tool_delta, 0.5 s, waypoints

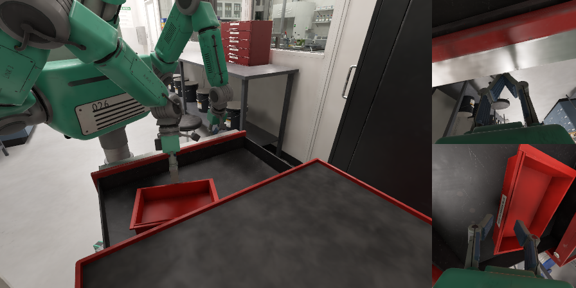R -136 406 521, 7 94 -34, 19 -35 -92, 42. L -18 428 859, -16 95 27, -87 0 -50, 0. Base. Camera 486, -1 49 87, 100 1 0

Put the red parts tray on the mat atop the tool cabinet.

R500491551501500500500 L500500500 B500500500
